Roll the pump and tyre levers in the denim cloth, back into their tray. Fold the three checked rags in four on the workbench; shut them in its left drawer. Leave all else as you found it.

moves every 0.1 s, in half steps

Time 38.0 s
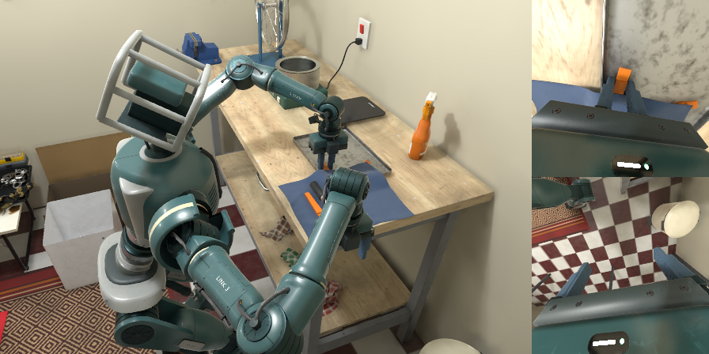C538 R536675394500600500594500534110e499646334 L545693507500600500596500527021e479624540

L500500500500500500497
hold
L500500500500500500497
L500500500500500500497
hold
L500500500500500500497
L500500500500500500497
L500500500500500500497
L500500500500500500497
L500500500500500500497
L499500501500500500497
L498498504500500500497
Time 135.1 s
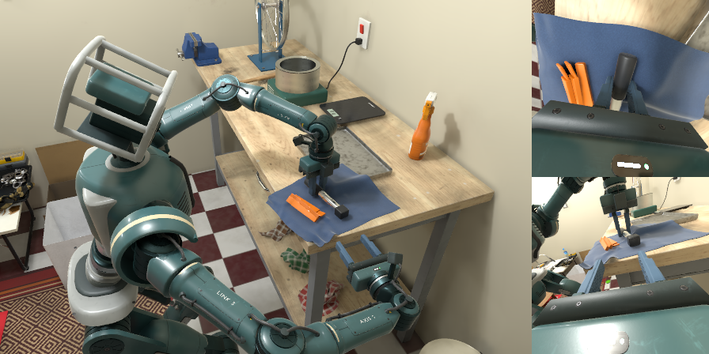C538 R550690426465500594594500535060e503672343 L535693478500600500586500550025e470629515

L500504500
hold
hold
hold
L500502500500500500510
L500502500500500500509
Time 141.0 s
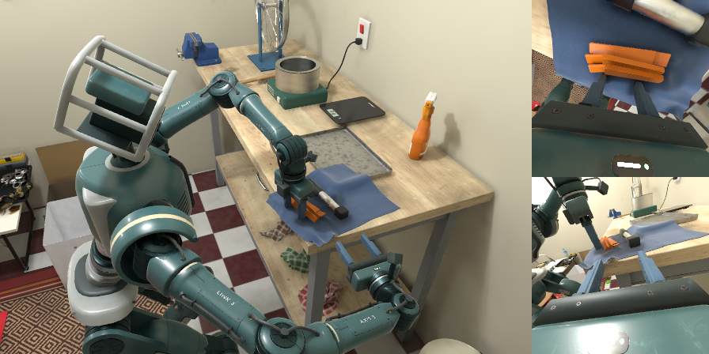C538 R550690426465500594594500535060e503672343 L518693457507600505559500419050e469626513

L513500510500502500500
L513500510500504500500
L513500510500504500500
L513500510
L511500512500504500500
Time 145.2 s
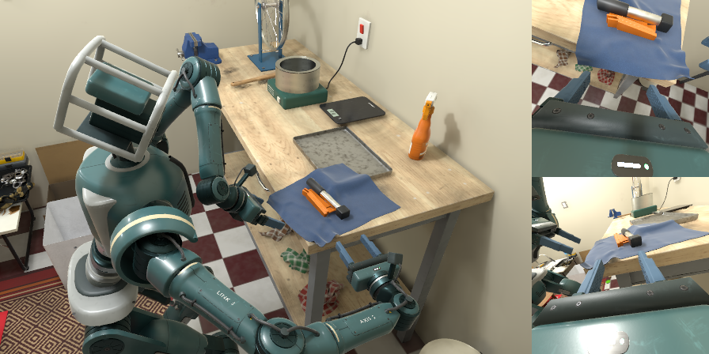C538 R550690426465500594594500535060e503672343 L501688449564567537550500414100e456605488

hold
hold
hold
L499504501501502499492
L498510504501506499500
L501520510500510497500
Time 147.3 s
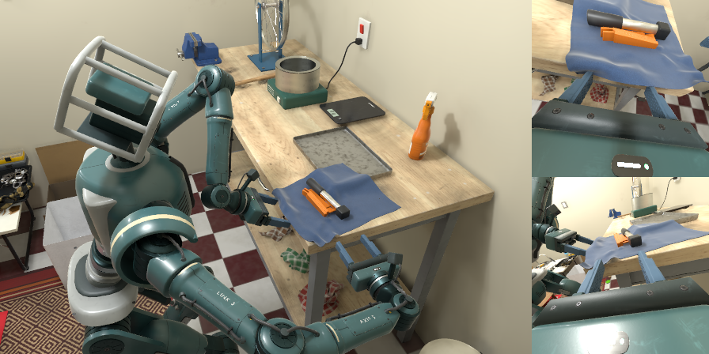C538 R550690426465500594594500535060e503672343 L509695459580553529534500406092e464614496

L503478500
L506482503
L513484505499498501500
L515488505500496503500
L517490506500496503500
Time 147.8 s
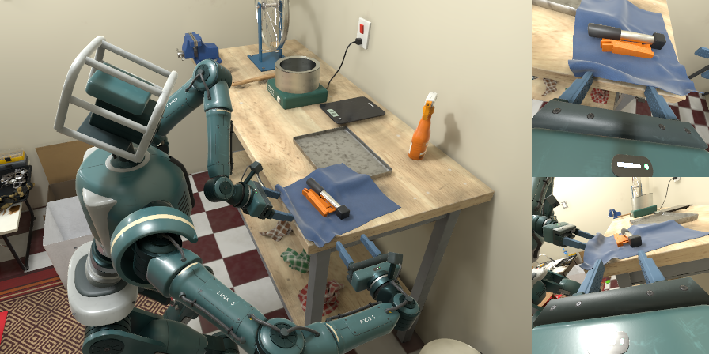C538 R550690426465500594594500535060e503672343 L511691459579554530535500406092e462612499

L518490507499496501500
L518492507499496501500
L517492506499496501500
L517492506499496501500
L515492505500496503500
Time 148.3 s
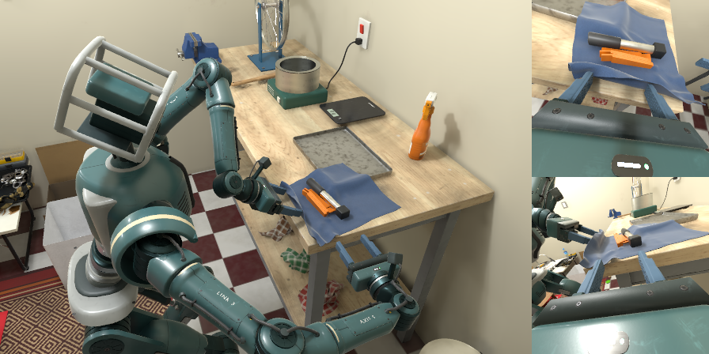C538 R550690426465500594594500535060e503672343 L516688461577555533539500408092e462612502

L510494504
L507496502
hold
hold
hold
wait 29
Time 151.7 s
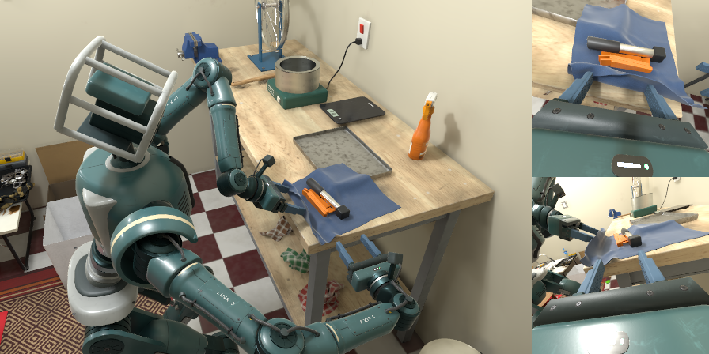C538 R550690426465500594594500535060e503672343 L518687462576556534540500408092e462612502

L501500501500498500518
L504498502499498501500
L508496503
L514494503497498503500
L517492503497496506500
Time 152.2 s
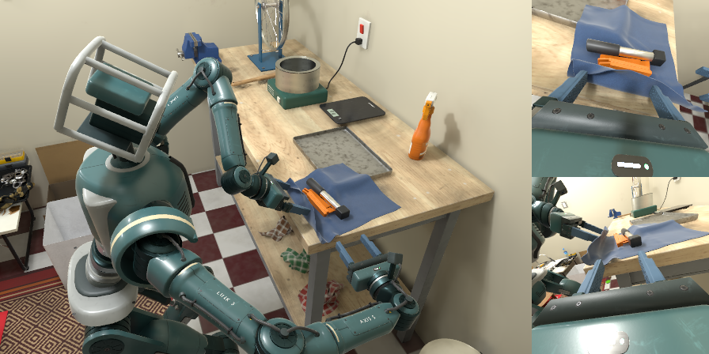C538 R550690426465500594594500535060e503672343 L520686462575557534542500409110e462612503

L515492505497496506500
L517492506497498506500
L518492505497498506500
L518492505497496506500
L515492505497496506500
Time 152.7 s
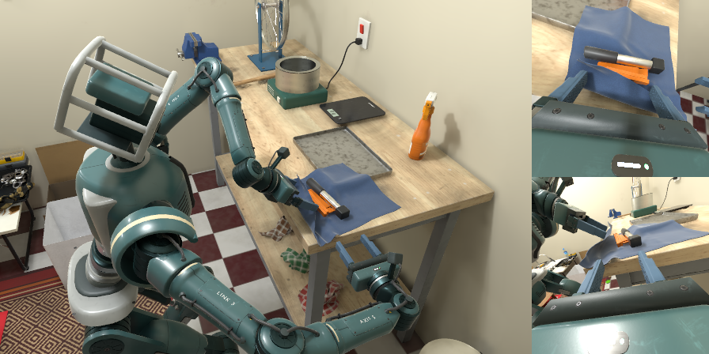C538 R550690426465500594594500535060e503672343 L525684464569563535545500411110e462613506

L517494506496496507500
L518498505496496510500
L520500506494496511500
L517500506494498511500
L515502507494498511500
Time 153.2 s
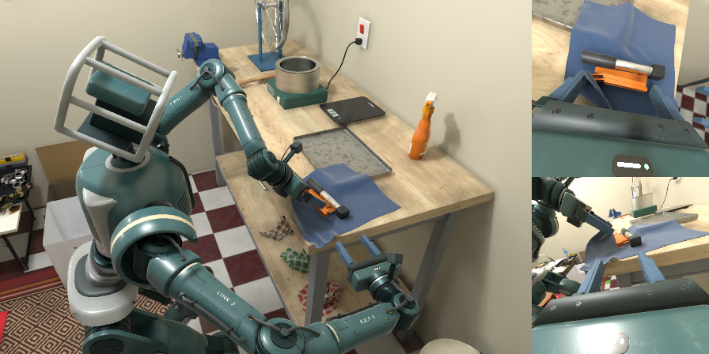C538 R550690426465500594594500535060e503672343 L530683465563570534548500412110e463615508

L517502506493496513500
L517502506493496513500
L518502507493498513500
L518502507493498513500
L515504507493498513500
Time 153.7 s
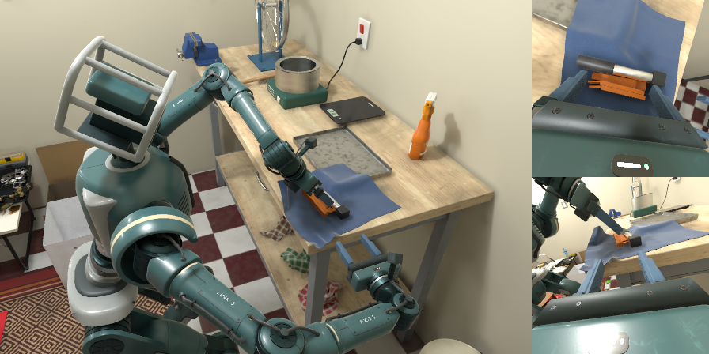C538 R550690426465500594594500535060e503672343 L535684467551580530551500414110e466619511

L515504507493500513500
L515504507491500514500
L515504507491500514500
L515504507493500513500
L515502507493500513500
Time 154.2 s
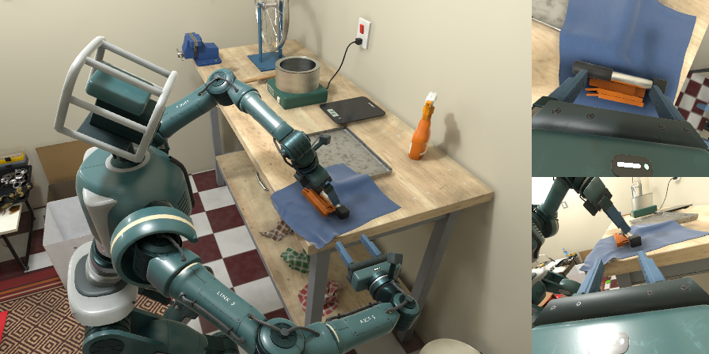C538 R550690426465500594594500535060e503672343 L539685469540588524551500414110e468624513

L513504507493500510500
L510502504496500507500
L506500503497500506500
hold
hold
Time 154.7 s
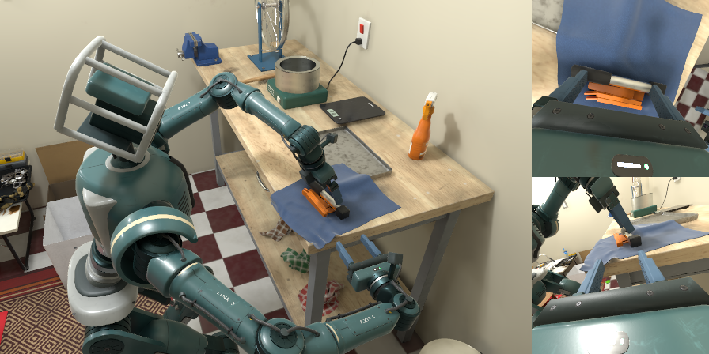C538 R550690426465500594594500535060e503672343 L541685470535591520550500414110e469627513

L500500500
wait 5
L492498497501502499490
L479496492503502494500
L464492485504506490500e481468507
L450488479507508487500
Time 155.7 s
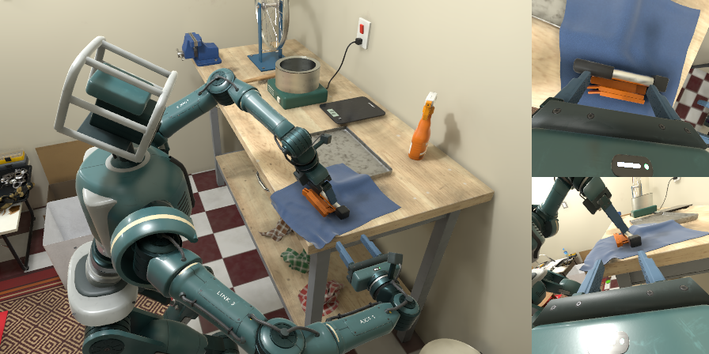C538 R550690426465500594594500535060e503672343 L536685468540589521548499412100e467623514

L438486476509510483500
L431486475509510483500
L434494475509508483500
L438504476507508485500
L441514476507508485500
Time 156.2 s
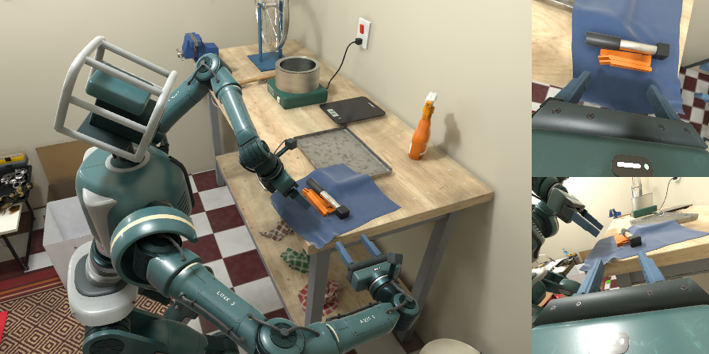C538 R550690426465500594594500535060e503672343 L519682462556580524540499408100e460613514

L444518479506506486500
L444518479507504487500
L444520479506504486500
L448522481506504486500
L455526482506504486500
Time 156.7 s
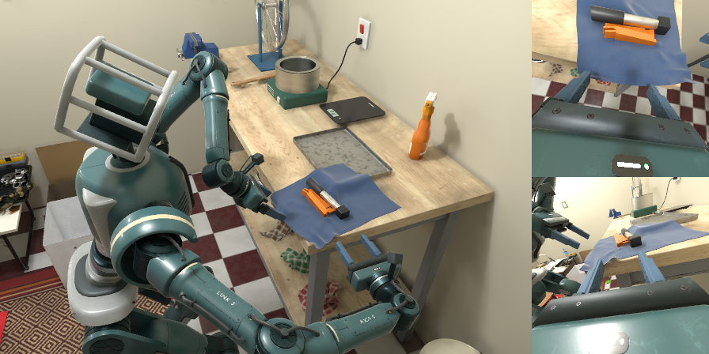C538 R550690426465500594594500535060e503672343 L503688456567569526536500407100e459609505

L473534490506502489500
L494540497504500493500
L506542503503500494500
L510540504503500492500
L514528506503500492500
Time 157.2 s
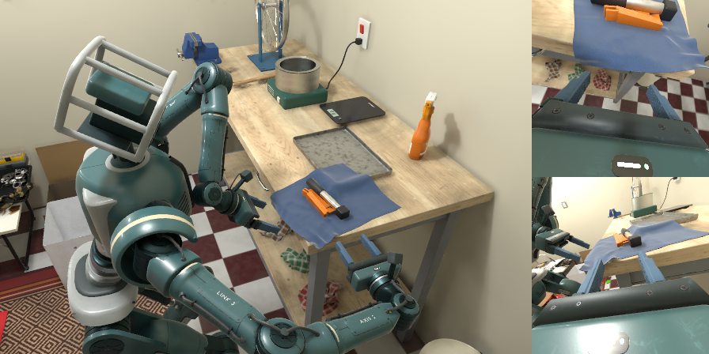C538 R550690426465500594594500535060e503672343 L501698455574562528535500406100e463613495

L520514509503500492500e511516495
L525506512503500492500e514518506
L525502512503500492500e513518510
L524494510503500492500e510514513
L521490508503502492500e508510514
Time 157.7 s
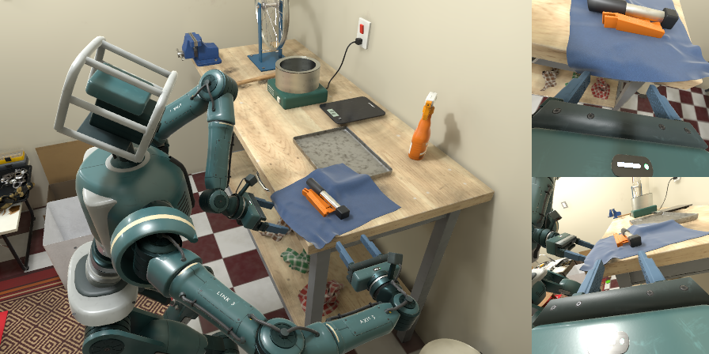C538 R550690426465500594594500535060e503672343 L507700458578555529535500406100e466617495

L514484506e505506517
L506482503e500502520
L501478501e495496515
L500476500
L500478500
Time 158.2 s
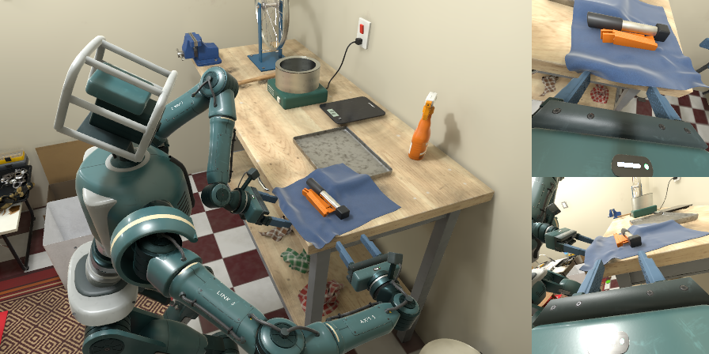C538 R550690426465500594594500535060e503672343 L509695459580553529534500406100e466617500

L500482500
L500488500
L500492500
hold
hold
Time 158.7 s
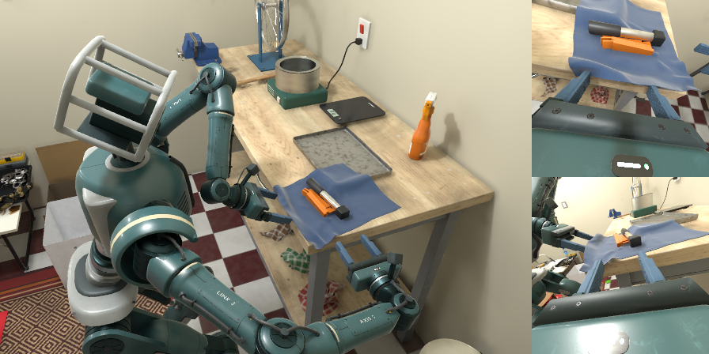C538 R550690426465500594594500535060e503672343 L509691459580553529534500406100e465615501

hold
L503500500500498500510
L506500500
L510500502500498500500
L514500500500496500500
L517500500500494500500
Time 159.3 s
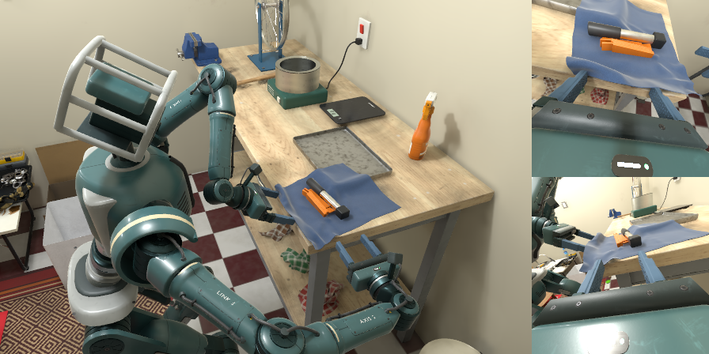C538 R550690426465500594594500535060e503672343 L511691459579553531537500407110e465616501

L520500500500494500500
L521500502500494500500
L520500500500496500500
L518500502499496501500
L520500503499494501500
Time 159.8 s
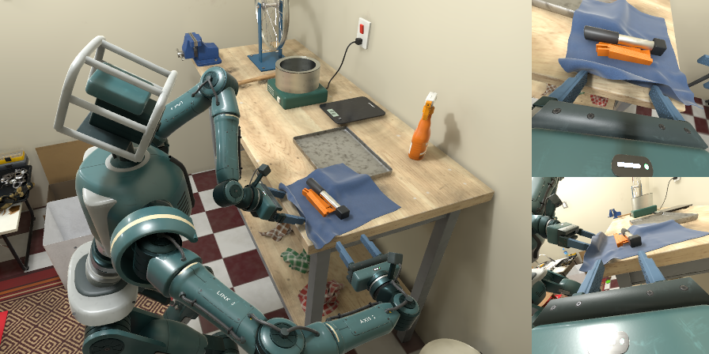C538 R550690426465500594594500535060e503672343 L517691459577553535541500409110e466617500

L520500506499494501500
L520500506500494503500
L520498506498494504500
L518498505497496503500
L518498507499496501500
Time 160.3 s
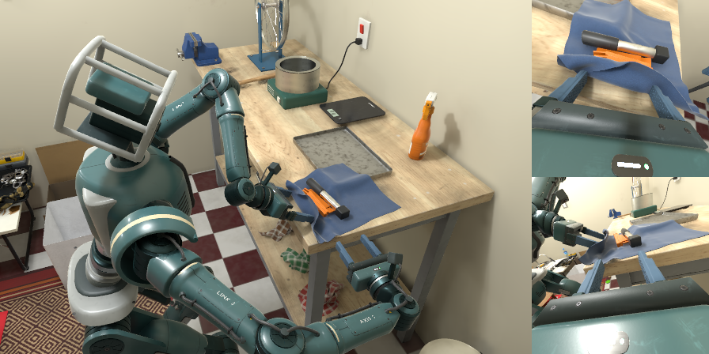C538 R550690426465500594594500535060e503672343 L522691461574556538546500411110e467619500

L518500507499494501500
L517500506499494501500
L515500505500496503500
L511500503
L507500502500498500500
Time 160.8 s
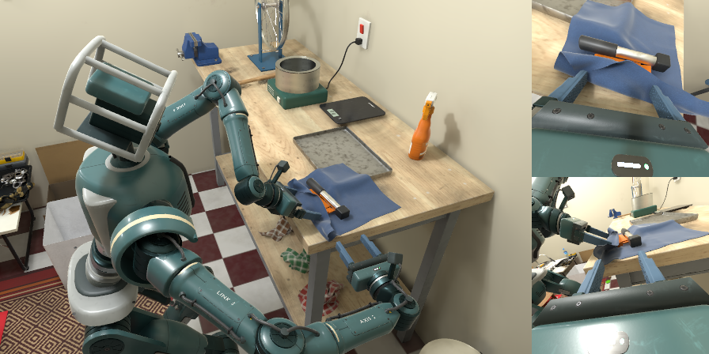C538 R550690426465500594594500535060e503672343 L527691462571557541550500413110e468620501

hold
hold
hold
hold
hold
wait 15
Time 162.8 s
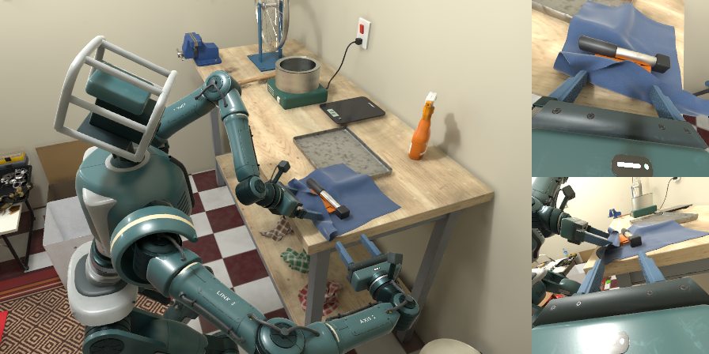C538 R550690426465500594594500535060e503672343 L527691462571557542551500414110e468620500

hold
hold
hold
hold
hold
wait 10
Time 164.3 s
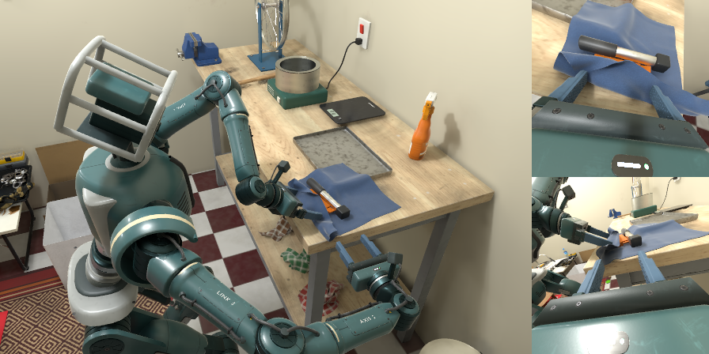C538 R550690426465500594594500535060e503672343 L527691462571557542551500414110e468620500

hold
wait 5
L500498500499500501500
hold
L500494500497500503500
L500490500497500506500
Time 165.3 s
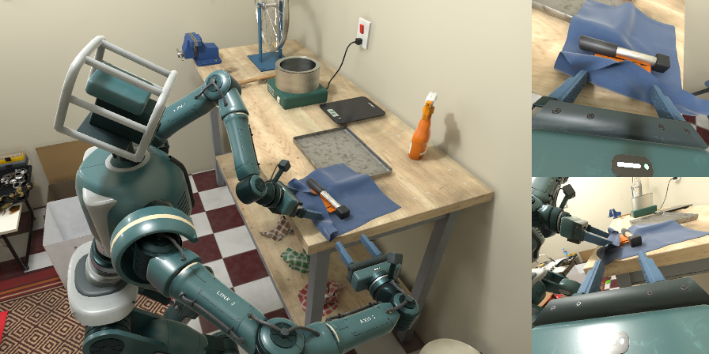C538 R550690426465500594594500535060e503672343 L527691462570558541551500414110e468620501

L503486500497500506500
L503486500497500506500
L501486501497500506500
L501486501497500506500
L506490503496502507500
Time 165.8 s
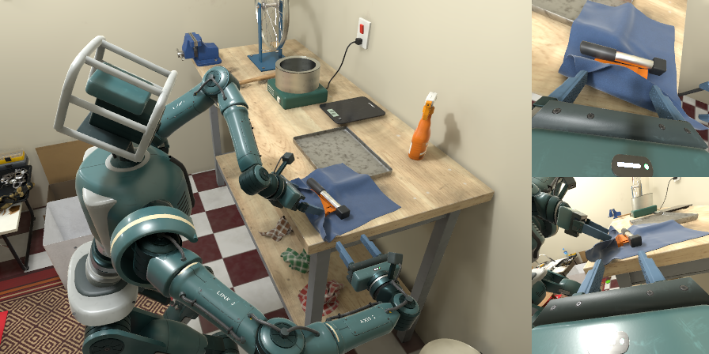C538 R550690426465500594594500535060e503672343 L527686462567563539551500414110e467618504

L511494506494500508500
L513498507494500508500
L511498506496500507500
L511498506496500507500
L511500506494500508500
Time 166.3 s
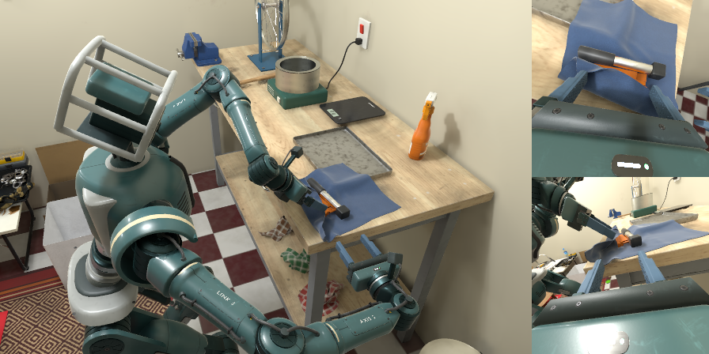C538 R550690426465500594594500535060e503672343 L531685464562570536550500414110e467620508

L510500507496500507500
L510500507497500506500
L507498504498500504500
L504500502498500504500
L503500500499500501500
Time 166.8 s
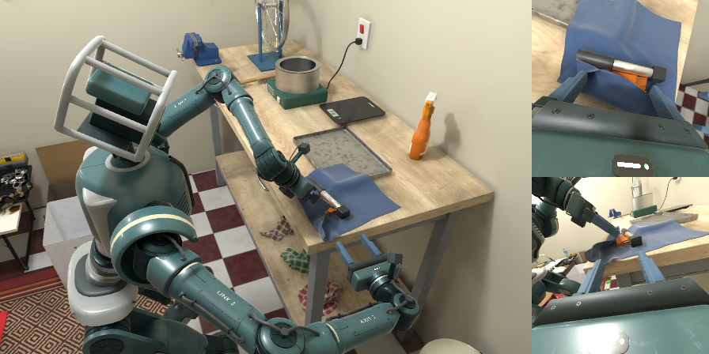C538 R550690426465500594594500535060e503672343 L533685465557575534550500414110e467621510

hold
hold
hold
hold
hold
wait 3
